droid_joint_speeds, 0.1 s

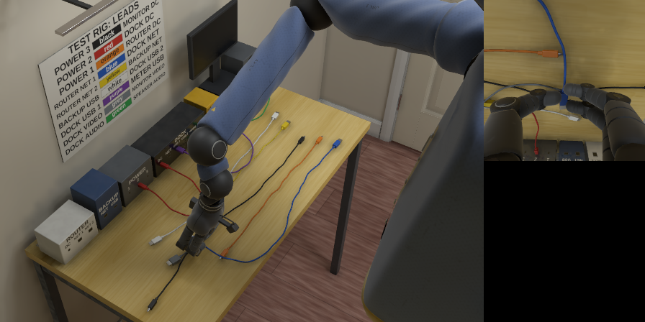R joints 75 23 -113 104 -61 -34 77, 666 -35 43, 24 0 -97, 1 100 1, 4, tips 0 -16 159, 15 8 161, -15 14 160. Torso joints 921. Base. Camera -13 810 1370, 39 -61 -69, -84 -55 0

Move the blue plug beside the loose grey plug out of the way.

[0.05, -0.03, -0.10, 0.11, 0.24, 0.00, -0.66, 1.00, 0.000, 0.012, -0.009, 0.000, -0.018, -0.014, 0.000, 0.000, 0.000, -0.003, 0.000, 0.000, 0.00]
